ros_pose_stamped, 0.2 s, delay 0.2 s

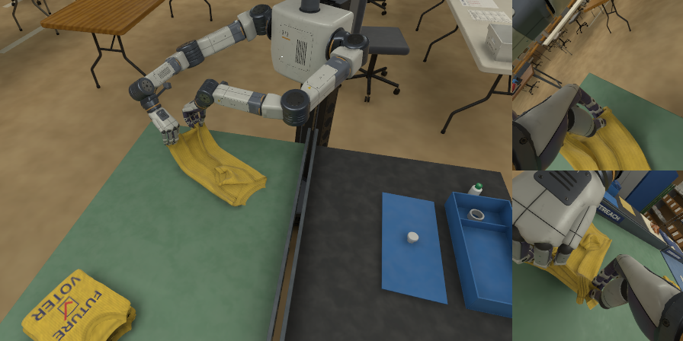R 645 -188 918, 0 0 -100, -5 100 0, 2, tips 15 34 124, 21 51 126, 4 51 126, -13 47 122, -28 49 109. L 508 -196 919, 0 0 -100, -6 100 0, 2, tips 16 -35 125, 21 -52 126, 7 -51 125, -13 -48 122, -28 -49 109. Camera 1187 727 1769, -52 -46 -71, -66 75 0
right_pose: {position: {x: 0.6453, y: -0.1882, z: 0.9181}, orientation: {x: 0.027, y: -1.000, z: 0.000, w: 0.002}}
right_gripper: {position: 0.0021}
right_thumb: {thumb_x: 0.0146, thumb_y: 0.0337, thumb_z: 0.1244}
right_index: {index_x: 0.0212, index_y: 0.0507, index_z: 0.1258}
right_middle: {middle_x: 0.0037, middle_y: 0.0510, middle_z: 0.1264}
right_ring: {ring_x: -0.0128, ring_y: 0.0471, ring_z: 0.1220}
right_little: {little_x: -0.0279, little_y: 0.0494, little_z: 0.1095}
left_pose: {position: {x: 0.5082, y: -0.1959, z: 0.9187}, orientation: {x: -0.028, y: 1.000, z: 0.001, w: 0.000}}
left_gripper: {position: 0.0016}
left_thumb: {thumb_x: 0.0155, thumb_y: -0.0349, thumb_z: 0.1247}
left_index: {index_x: 0.0210, index_y: -0.0523, index_z: 0.1261}
left_middle: {middle_x: 0.0073, middle_y: -0.0507, middle_z: 0.1252}
left_ring: {ring_x: -0.0131, ring_y: -0.0483, ring_z: 0.1223}
left_little: {little_x: -0.0279, little_y: -0.0490, little_z: 0.1094}

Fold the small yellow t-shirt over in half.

right_pose: {position: {x: 0.6463, y: -0.1630, z: 0.9376}, orientation: {x: 0.027, y: -1.000, z: 0.000, w: 0.002}}
right_gripper: {position: 0.0000}
right_thumb: {thumb_x: 0.0214, thumb_y: 0.0774, thumb_z: 0.1004}
right_index: {index_x: 0.0180, index_y: 0.0244, index_z: 0.1116}
right_middle: {middle_x: 0.0047, middle_y: 0.0371, middle_z: 0.1187}
right_ring: {ring_x: -0.0127, ring_y: 0.0475, ring_z: 0.1218}
right_little: {little_x: -0.0280, little_y: 0.0494, little_z: 0.1095}
left_pose: {position: {x: 0.5093, y: -0.1716, z: 0.9377}, orientation: {x: -0.028, y: 1.000, z: 0.001, w: 0.000}}
left_gripper: {position: 0.0000}
left_thumb: {thumb_x: 0.0209, thumb_y: -0.0786, thumb_z: 0.1002}
left_index: {index_x: 0.0187, index_y: -0.0268, index_z: 0.1128}
left_middle: {middle_x: 0.0048, middle_y: -0.0386, middle_z: 0.1185}
left_ring: {ring_x: -0.0128, ring_y: -0.0470, ring_z: 0.1218}
left_little: {little_x: -0.0279, little_y: -0.0489, little_z: 0.1094}
